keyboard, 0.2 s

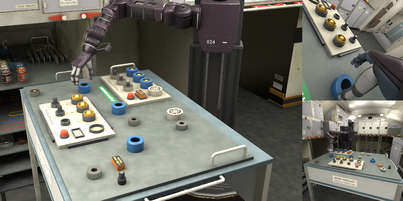R -282 567 1477, 0 100 -1, -64 -1 -77, 69, tips 13 -2 104, 20 80 105, 5 80 105, -8 34 54, -18 34 49. Base. Camera 1438, 0 41 91, 100 0 0

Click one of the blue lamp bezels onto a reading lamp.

> d1 f5 w10 little 1 -1 0
